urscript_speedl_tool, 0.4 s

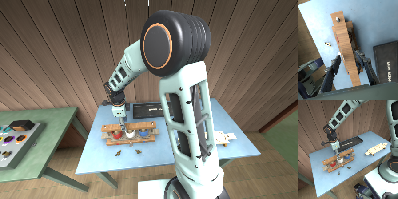R -154 556 391, 0 100 0, -9 0 100, 59. Base. Camera 717, 0 67 74, 100 0 0

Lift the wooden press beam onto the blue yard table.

speedl(in_tool([0.000, 0.000, 0.044, 0.00, 0.00, 0.00]), a=5)
rq_move(146)
set_base([0.000, 0.000, 0.000])
